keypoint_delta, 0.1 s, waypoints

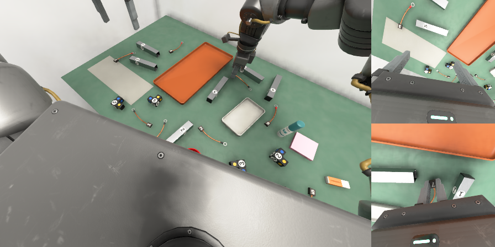R 227 426 461, 0 100 0, 35 0 94, 15. L -219 226 487, 0 100 0, 93 0 -37, 110. Base. Camera 449, 0 90 43, 100 0 0

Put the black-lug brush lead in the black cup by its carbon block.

R505463497506500513496500486 L500500499 B500500500
